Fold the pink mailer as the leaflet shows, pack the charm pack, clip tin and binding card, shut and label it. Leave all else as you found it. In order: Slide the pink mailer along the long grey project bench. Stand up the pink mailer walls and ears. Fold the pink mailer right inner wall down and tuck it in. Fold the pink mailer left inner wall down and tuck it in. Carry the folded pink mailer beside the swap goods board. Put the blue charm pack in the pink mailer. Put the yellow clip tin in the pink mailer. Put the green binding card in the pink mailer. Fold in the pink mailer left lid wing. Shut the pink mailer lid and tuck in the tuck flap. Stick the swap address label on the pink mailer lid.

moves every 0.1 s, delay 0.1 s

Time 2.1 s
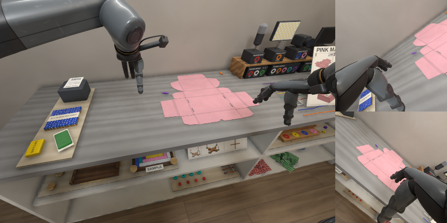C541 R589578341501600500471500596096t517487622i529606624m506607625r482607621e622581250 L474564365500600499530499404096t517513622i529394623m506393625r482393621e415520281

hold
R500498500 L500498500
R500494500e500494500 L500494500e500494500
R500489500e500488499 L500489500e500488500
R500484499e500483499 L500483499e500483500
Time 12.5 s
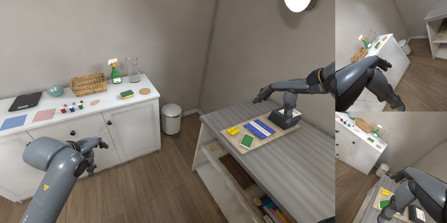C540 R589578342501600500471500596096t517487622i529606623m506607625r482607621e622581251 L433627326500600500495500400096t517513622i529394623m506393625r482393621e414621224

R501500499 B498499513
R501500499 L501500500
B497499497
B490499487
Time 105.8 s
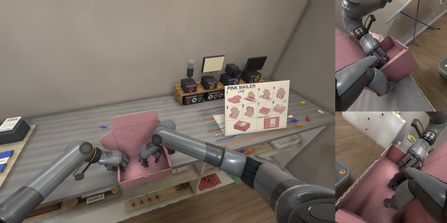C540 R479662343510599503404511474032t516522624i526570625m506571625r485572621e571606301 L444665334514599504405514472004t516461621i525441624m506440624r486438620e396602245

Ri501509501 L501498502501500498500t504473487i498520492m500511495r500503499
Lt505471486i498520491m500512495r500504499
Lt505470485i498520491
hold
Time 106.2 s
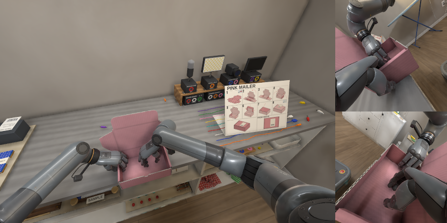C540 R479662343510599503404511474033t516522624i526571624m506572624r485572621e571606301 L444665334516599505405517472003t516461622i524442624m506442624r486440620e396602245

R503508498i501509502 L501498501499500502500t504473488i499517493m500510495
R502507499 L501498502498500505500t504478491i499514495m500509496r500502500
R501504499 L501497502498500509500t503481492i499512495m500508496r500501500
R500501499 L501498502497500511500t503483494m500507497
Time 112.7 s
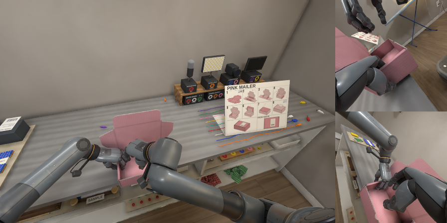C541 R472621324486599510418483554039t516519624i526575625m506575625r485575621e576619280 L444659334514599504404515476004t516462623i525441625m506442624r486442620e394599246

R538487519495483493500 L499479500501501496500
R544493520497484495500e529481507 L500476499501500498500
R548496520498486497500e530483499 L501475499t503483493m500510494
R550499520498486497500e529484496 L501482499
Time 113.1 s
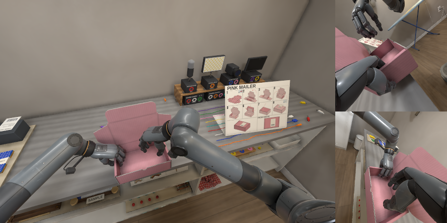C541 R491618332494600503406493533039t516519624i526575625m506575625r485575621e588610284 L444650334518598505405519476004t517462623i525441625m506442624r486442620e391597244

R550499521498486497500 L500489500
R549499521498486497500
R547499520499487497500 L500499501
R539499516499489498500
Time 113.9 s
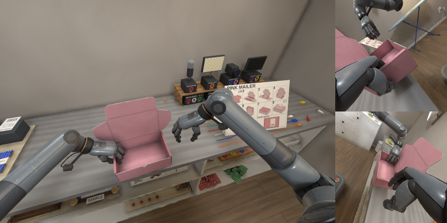C541 R519618344500600500400500506039t516519624i526575625m506575625r485575621e600601283 L444647334518598505405519476004t517462622i525441625m506442624r486442620e391596244

hold
Lt502484494r500501500
hold
R500500499
hold
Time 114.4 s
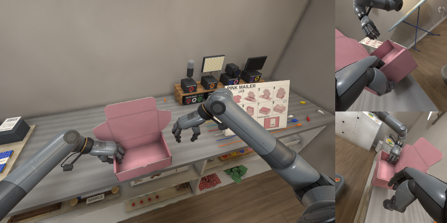C541 R519618344500600500400500506039t516519624i526575625m506575625r485575621e600601283 L444647334518598505405519476004t517462622i525441625m506442624r486442621e391596244

hold
hold
L500499500 B499500502
B497500509
R500500499 B493500520
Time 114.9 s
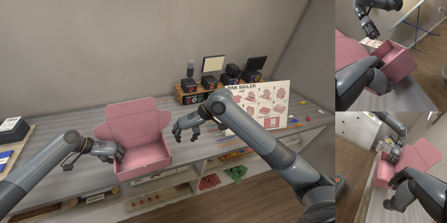C541 R519618344500600499400500506039t516519624i526575625m506575625r485575621e600601283 L444647334518598505405519476004t517462622i525441625m506442624r486442621e391596244

L499499498 B489500532
B485499541
R498499498 B482499549
B480499557
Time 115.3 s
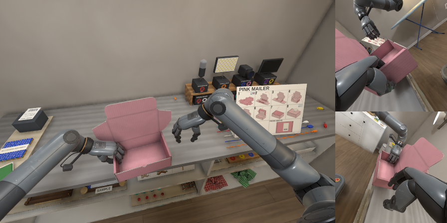C541 R519618344500600500400500506039t516519624i526575625m506575625r485575621e600601283 L444647334518598505405519476004t517462622i525441625m506442624r486442621e391596244

B477499563
L500500499 B475498569
R500499499 L499499499t501484494i499513495 B473498575
B472498579
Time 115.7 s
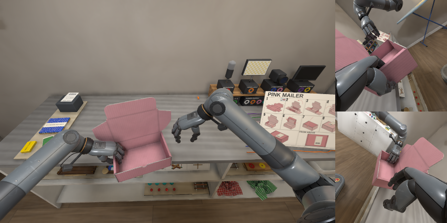C541 R519618344500600499400500506039t516519624i526575625m506575625r485575621e600601283 L443647334518598505405519476004t517462622i525441625m506442624r486442621e391596244

B470498580
R500500500500499500500 B470498581
B470498581
L501500499 B471498580
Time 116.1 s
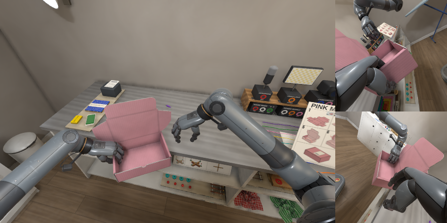C541 R519618344500600500400500505039t516519624i526575625m506575625r485575621e600601284 L443647334518598505405519476004t517462622i525441625m506442624r486442621e391596244

B472498577
B474498573
R501500500 B476498566
B478498559
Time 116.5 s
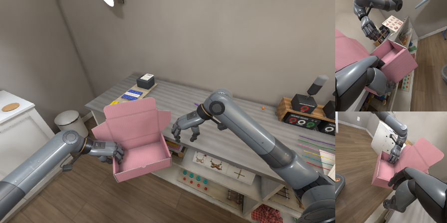C540 R519618344500600500400500505039t516519624i526575625m506575625r485575621e600601284 L443647334518598505405519476004t517462622i525441625m506442624r486442621e391596244

L501499501 B480498552
R502500500 B483499544
L501500501 B487499534
B491499524
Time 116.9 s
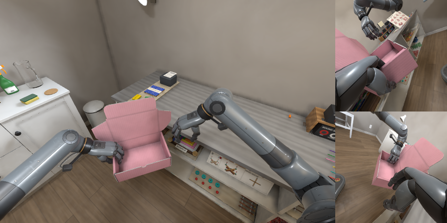C540 R519618344500600500400500505039t516519624i526575625m506575625r485575621e600601284 L443647334518598505405519476004t517462622i525441625m506442624r486442621e391596245

B494499516
R501501501500501500500 L502500502 B499499507
B505499505
B512499509
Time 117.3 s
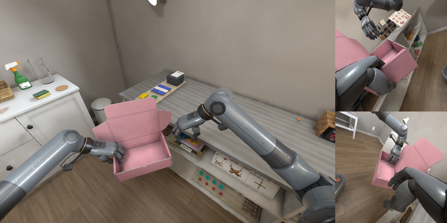C540 R519618344500600500400500506039t516519624i526575625m506575625r485575621e600601284 L444647335518598505405519476004t517462622i525441625m506442624r486442621e391596245

L499500501 B520500518
B529500527
L497501501 B537501534
B544501538
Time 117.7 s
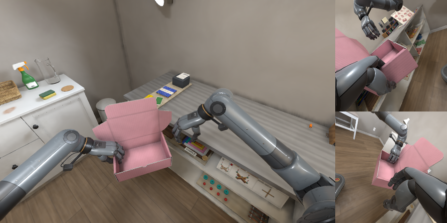C540 R519618344500600500400500506039t516519624i526575625m506575625r485575621e600601284 L443647334518598505405519476004t517462622i525441625m506442624r486442621e390596245

B550502543
R499500501 B555502547
L499500500500500499500 B560503551
B565504553
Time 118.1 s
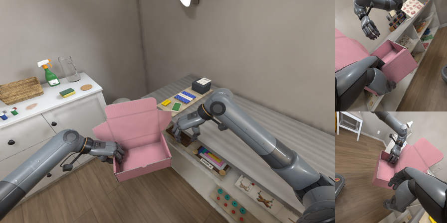C540 R519618344500600500400500506039t516519624i526575625m506575625r485575621e599601284 L443647334518598505405519476004t517462622i525441625m506442624r486442621e390596244

B568504556
B570504556
R499500500 B572505556
B572505556
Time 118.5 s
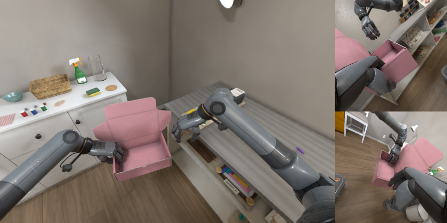C541 R519618344500600500400500506039t516519624i526575625m506575625r485575621e600601283 L443647334518598505405519476004t517462622i525441625m506442624r486442621e390596244

B571505554
B569504550
B567504548
B563504546
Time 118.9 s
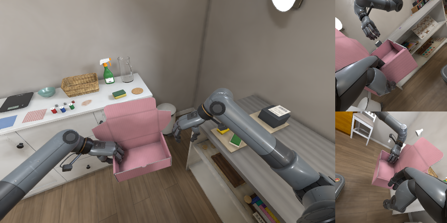C541 R519618344500600499400500506039t516519624i526575625m506575625r485575621e600601283 L443647334519598505405519476004t517462622i525441625m506442624r486442621e391596244

B559503544
B554503538
L500499499 B547502533
L501499499 B540502530
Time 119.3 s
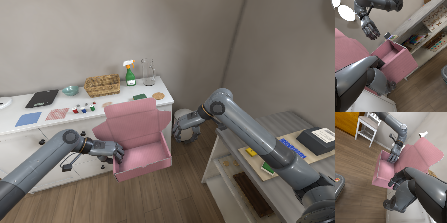C541 R519618343500600499400500506039t516519624i526575625m506575625r485575621e600601283 L443647334519598504405519476004t517462622i525441625m506442624r486442621e391596243

B533502524
B526502518
R502499498 L501499499 B518501510
L502499499 B509501504
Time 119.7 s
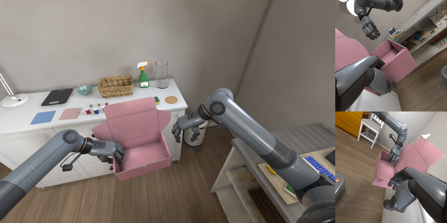C541 R519618343501600499400501506039t516519624i526575625m506575625r485575621e601601283 L444648334519598504405519476004t517462622i525441625m506442624r486442621e391596244

R502499498 B503501500
B501501496
L500498498 B502501491
B504501484
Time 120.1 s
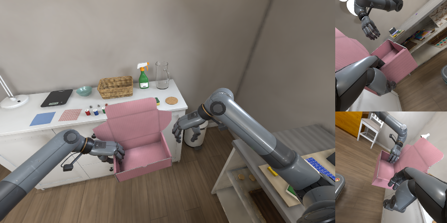C540 R519618344500600500400500506039t516519624i526575625m506575625r485575621e600601284 L444647335518598505405519476004t517462622i525441625m506442624r486442621e391596245

B505501477
B507501470
L502499500 B508501464
R502500499 L502499500 B509501458
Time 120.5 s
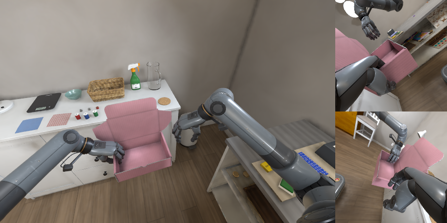C541 R519618344500600500400500506039t516519624i526575625m506575625r485575621e600601283 L444647334519598505405519476004t517462622i525441625m506442624r486442621e391596244

L501500500500501500500 B510500451
B512500445
B513500440
B514500435
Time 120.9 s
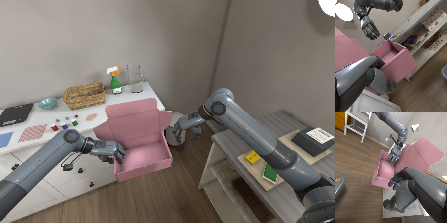C541 R520618344500600500400500506039t516519624i526575625m506575625r485575621e600601283 L444647334518598504405519477004t517462622i525441625m506442624r486442621e391596245

L501499501 B515500430
B516500425
R501500500 B517499421
B518499417
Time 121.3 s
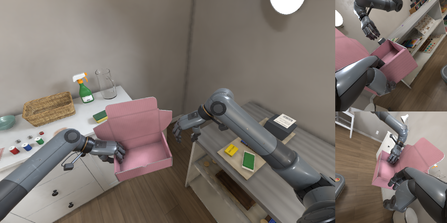C540 R520618344500600500400500506039t516519624i526575625m506575625r485575621e600601283 L444647335518598504405519477004t517462622i525441625m506442624r486442621e391596245

R501500500 B518499414
B519499411
B519499409
B520498406
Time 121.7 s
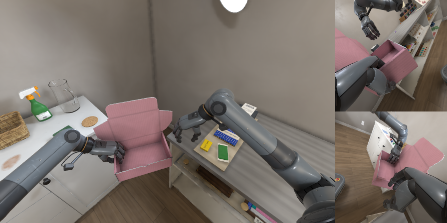C541 R520618344500600500400500506039t516519624i526575625m506575625r485575621e600601283 L444647335518598504405519477004t517462622i525441625m506442624r486442621e391596245

B520498405
B521498405
B521498405
B521498405
